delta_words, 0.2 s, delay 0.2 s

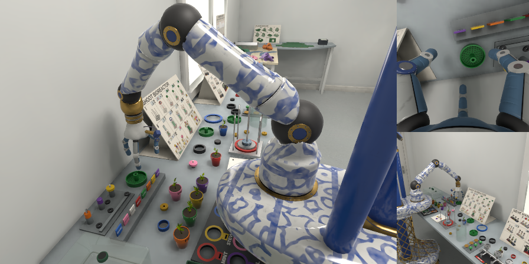R -226 499 731, 1 100 0, -84 1 -55, 106, tips 0 -61 147, 53 31 147, -53 31 147. Base. Camera 602, -1 48 88, 100 2 0

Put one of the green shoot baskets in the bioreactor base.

R left 10 down 21 near 4 tipnear 1 ccw 3 tipleft 1 open 1t500500500i500500500m500500500 B500500500
